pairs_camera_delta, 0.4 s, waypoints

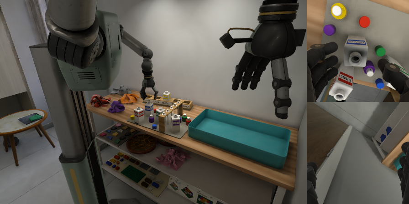R 233 -16 398, 5 91 41, 0 -41 91, 126, tips 0 -75 145, 23 74 147, 0 74 147, -23 74 147. L -27 -37 1338, 7 89 45, 92 11 -37, 62, tips 0 41 145, 23 -39 147, 0 -39 147, -23 -39 147. Base. Camera 670, -5 -91 -41

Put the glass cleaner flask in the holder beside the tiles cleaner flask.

R: position x=+0 y=+0 z=+0 | L: position x=-7 y=+12 z=-7 rotation rx=-2.6 ry=-0.7 rz=+1.1 grip=+1 thumb thumb_x=+0 thumb_y=+1 thumb_z=+0 index index_x=+0 index_y=+0 index_z=+0 middle middle_x=+0 middle_y=+0 middle_z=+0 ring ring_x=+0 ring_y=+0 ring_z=+0 | base forward=+0 left=+0 turn_left=-0.1
